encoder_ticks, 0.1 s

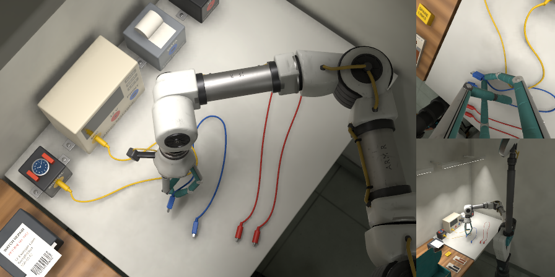R joints 94 53 -92 97 -77 83 -51, 510 -159 907, -9 23 -97, 5 -97 -23, 32, tips 0 54 154, 7 -1 197, -7 0 197. Torso joints 302. Base. Camera 289 23 2263, 16 -23 -96, -82 -57 0
3122,2653,1001,3153,1169,2990,1470,32,0,54,154,7,-1,197,-7,0,197,302,0,0,2048

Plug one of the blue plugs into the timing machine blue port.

3152,2677,990,3228,1057,2955,1628,33,0,53,155,-8,-1,191,7,-2,191,302,0,0,2048
